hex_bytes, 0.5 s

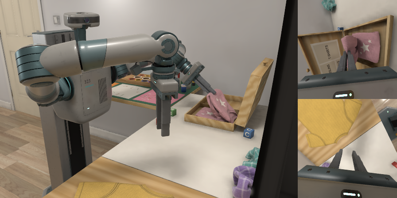R 40 357 730, 0 100 0, -24 0 97, 40. L 316 414 1245, 68 61 -41, -52 79 31, 5. Base. Camera 549, 0 33 94, 100 1 0

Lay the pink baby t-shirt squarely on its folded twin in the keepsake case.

800800800800800800AFC80A8EC7E07317FC809F6F800800800
